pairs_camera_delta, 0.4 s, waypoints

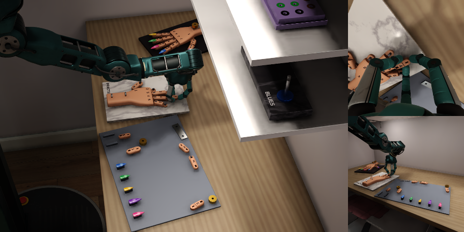R 5 -74 1953, -10 68 73, 49 67 -56, 18, tips 0 -17 152, 15 9 152, -15 9 152. Base. Camera 1389, 0 -70 -72

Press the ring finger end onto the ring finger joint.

position x=+0 y=+0 z=+0 grip=+8 thumb thumb_x=+0 thumb_y=-5 thumb_z=+0 index index_x=+3 index_y=+2 index_z=+0 middle middle_x=-3 middle_y=+2 middle_z=+0 | base forward=+0 left=+0 turn_left=+0.0
